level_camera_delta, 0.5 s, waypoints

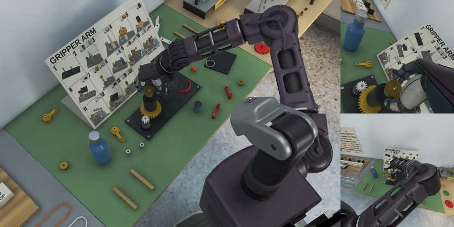R -68 851 620, 1 100 0, -98 1 19, 37, tips 13 15 105, 20 64 105, 6 64 105, -9 34 53, -18 32 48. Base. Camera 1022, 0 85 53, 100 0 0

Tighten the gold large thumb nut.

R499500501500408500499t500501500i500500500m500500500r500500502l500500502 B500500500
